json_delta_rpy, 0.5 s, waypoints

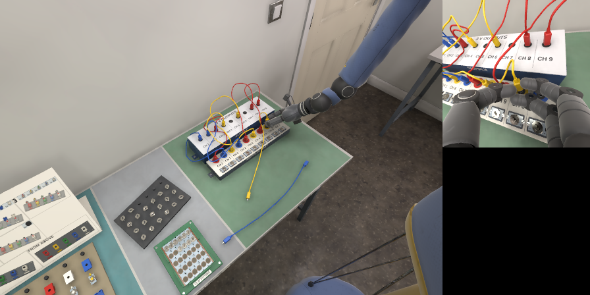R 471 -708 74, 71 -15 -69, -46 -84 -29, 0, tips 0 -11 161, 15 16 163, -15 0 157. Base. Camera 494 119 921, 15 -60 -79, -98 -20 -4

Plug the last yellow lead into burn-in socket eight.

{"arm": {"position": {"x": 6.4, "y": -1.4, "z": -10.0}, "rotation": {"roll": 0.0, "pitch": 0.1, "yaw": 0.0}, "thumb": {"thumb_x": 0.0, "thumb_y": 11.1, "thumb_z": -7.0}, "index": {"index_x": 0.0, "index_y": -17.9, "index_z": -10.0}, "middle": {"middle_x": 0.0, "middle_y": -1.9, "middle_z": -1.9}}}
